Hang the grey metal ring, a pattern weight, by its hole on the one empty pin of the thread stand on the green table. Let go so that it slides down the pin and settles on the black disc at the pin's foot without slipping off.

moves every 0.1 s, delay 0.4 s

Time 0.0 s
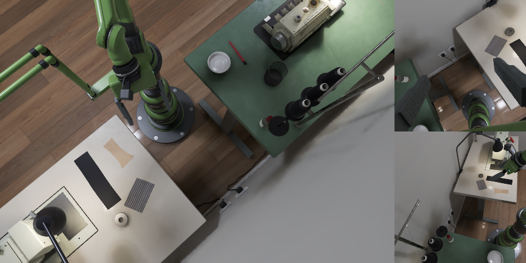C580 R468697295524580445408502462104

hold
R502504496501499498500
R506510489504497496500
R510517479506495492500
R513523469507494488500
R513527461506494485500
R511528455503495483500
R507527450500497483500
R502527448497499484500
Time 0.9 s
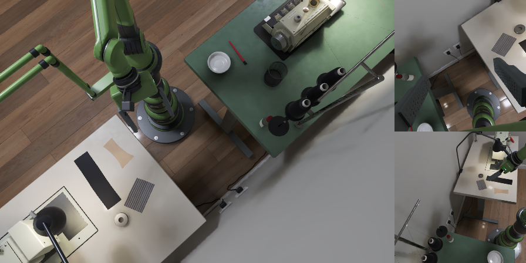C580 R471701290532581451410510458104

R497527448494501486500
R492528448492504487493
R488528449492506490500
R484530450491507493489
R480531452491508496500
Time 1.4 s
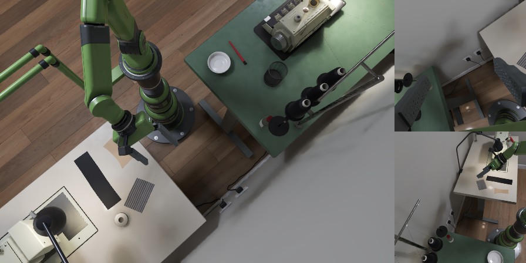C580 R475715267556570456419535453104

R476533455491510498496
R474535457491511500500
R472537459492511501496
R470539462493511503500
R467541465493512505496
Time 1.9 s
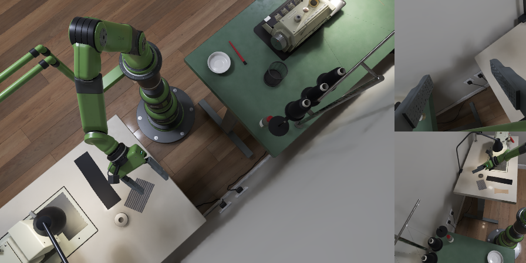C580 R468729243559555441419540456091

R466542469494512507500
R465543473495512508497
R465545476497512509500
R465546480498511510500
R465548484499511511500
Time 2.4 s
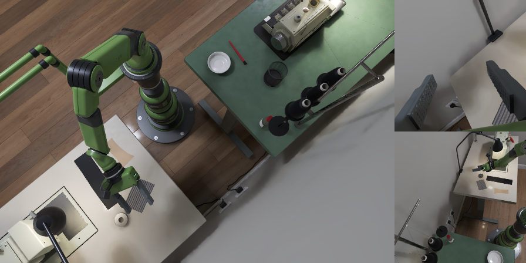C580 R453748225545549425411531467081

R464550487499511512500
R467548492501510512500
R470544495502509511500
R477535498502507509500
R483526499501505506500
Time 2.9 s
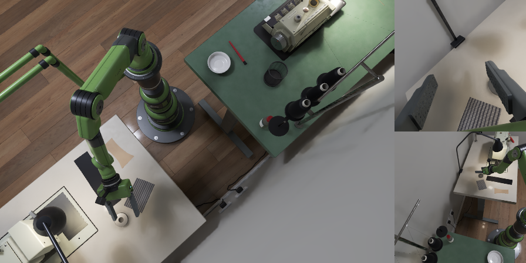C580 R436771215522551417403516484078

R490516500501503504500
hold
hold
hold
hold
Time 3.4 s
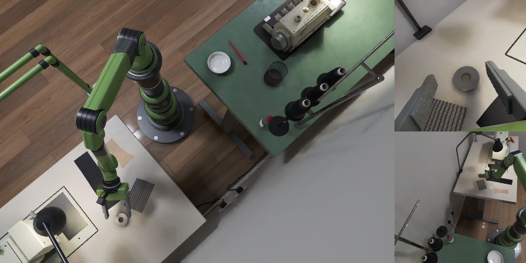C580 R424789213504554416400501496078

R500501499500501500497
R501505494
R502511488500500500489
R503516485
R502519486
R501517490
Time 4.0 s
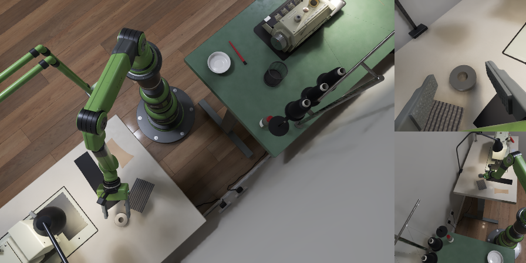C580 R423790212502555416400500497076

R500515494
R500511497
R500508498
R500504499
hold
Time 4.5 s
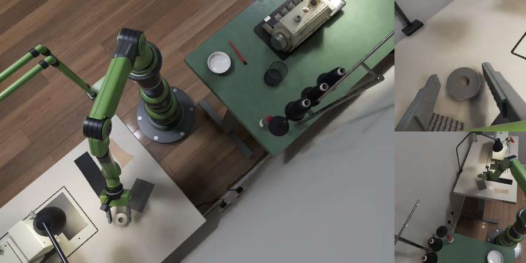C580 R424798206503555416400500497067

hold
R500500500500500500460
R500500500500500500460
R500500500500500500460
R500500500500500500460
R500500500500500500490
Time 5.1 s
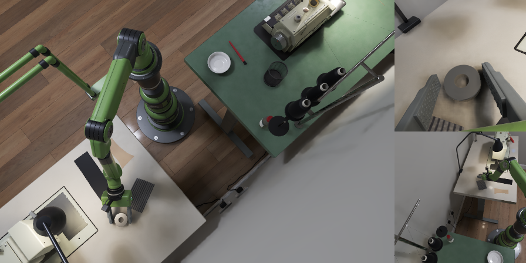C580 R424801206503555416400500497067

R500500500500500500490
R500500500500500500490
hold
hold
hold
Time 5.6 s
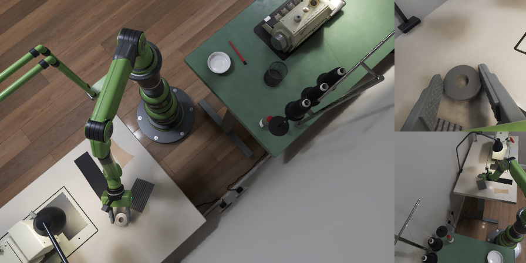C580 R424801206503555416400500497055

hold
R500490500
R501478501
R503462501
R507454504
R513448507
R520447512
R529451516500499500500
R534456519500498500500
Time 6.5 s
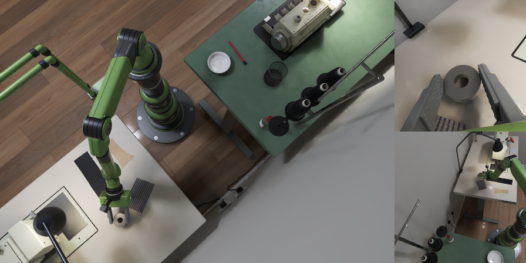C580 R425794206503555417400500497055

R540462522500495500500
R544465524499492500500
R548470526500489500500
R549472527500488500500
R550474528500487500500
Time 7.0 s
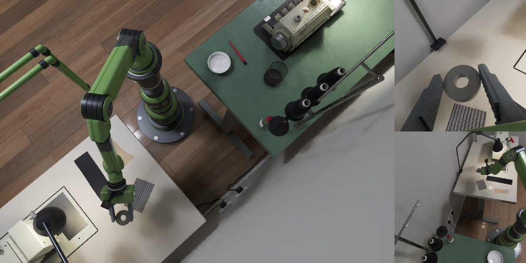C580 R435770212503555417400500496055

R551474528500486500500
R552475528500485500500
R552476529500484500500
R551478531500484499500
R552479533500483499500
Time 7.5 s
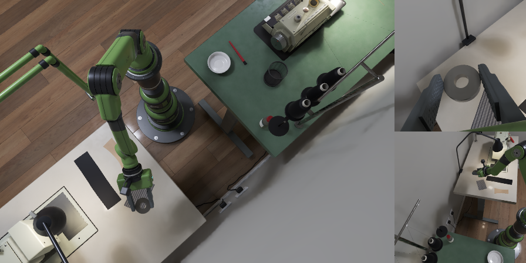C580 R457755225517555418402500480055

R552481533500483500500
R552483534500483500500
R552485535500484500500
R552486537500483500500
R552488538500483500500
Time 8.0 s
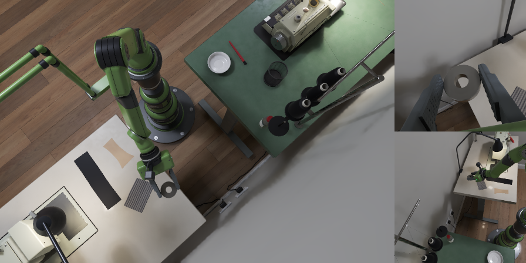C580 R482743240537555425410500456055

R551489538500483500500
R551491538501484500500
R551492539501484500500
R551493540500485499500
R550493540500486499500
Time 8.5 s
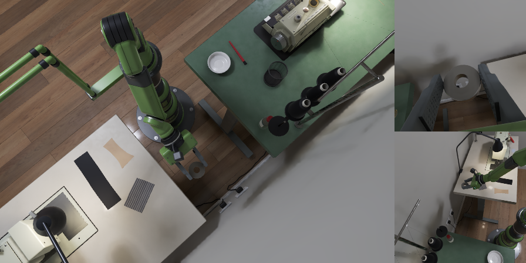C580 R507736257555556438426499433055

R549495540500487499500
R548496539500487500500
R544498537500489500500
R538499532500491500500
R530499526500493500500
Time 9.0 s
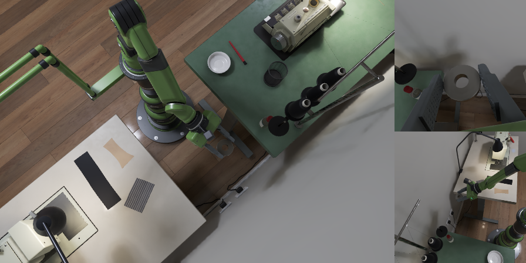C580 R531732277569556454445500417055

R521500518
R511499510500498499500
hold
hold
hold
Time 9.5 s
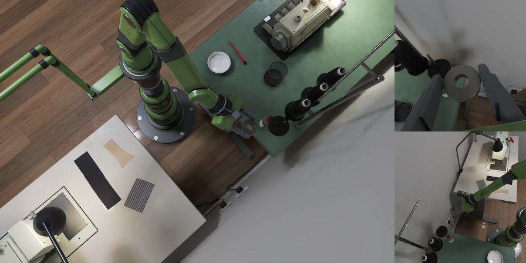C580 R550731293575556466459499409055

hold
R510500501500499500500
R521501502500497500500
R534502505500495500500
R541503506500494500500
R546503507500494500500
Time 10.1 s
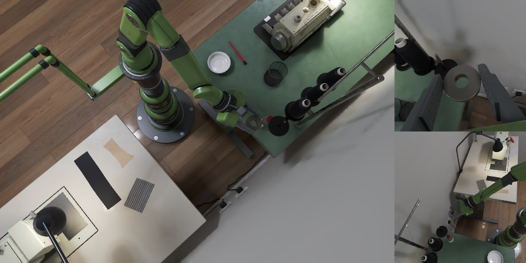C580 R553731296576556468461500408055

R545504506500494500500
R538505505500495500500
R530507504
R520510503500498500500
R512513502
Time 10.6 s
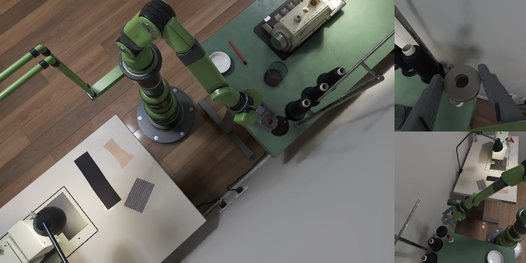C580 R569733298578556473468500405055

R505515501
R501514500
R499517500
R499519500
R499524500
